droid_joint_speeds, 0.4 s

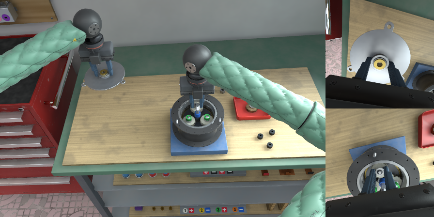R joints 105 60 -88 109 102 -102 57, 711 -338 135, 0 0 -100, -11 -99 0, 21. L joints 114 19 -98 77 -68 95 -128, 857 -19 210, 0 0 -100, -11 -99 0, 43. Torso joints 469. Camera 57 -214 930, 64 0 -77, -10 -99 -8

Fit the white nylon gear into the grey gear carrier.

[-0.03, 0.01, -0.01, 0.01, -0.02, 0.02, 0.00, 1.00, 0.00, 0.00, 0.00, 0.00, 0.00, 0.00, 0.00, 0.70, 0.000]
